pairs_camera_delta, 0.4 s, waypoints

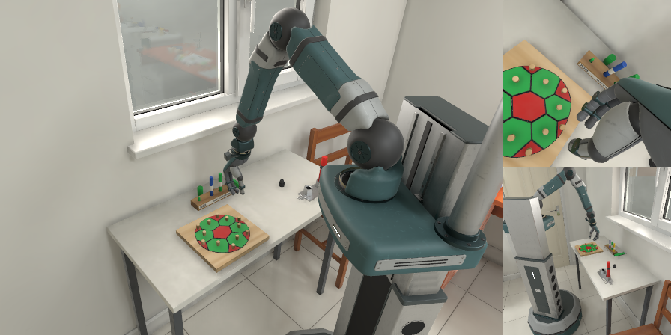R -47 81 1211, 26 95 18, -59 1 80, 26, tips 15 26 125, 24 67 126, 7 68 125. Base. Camera 859, 4 -85 -52

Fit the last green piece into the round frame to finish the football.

done
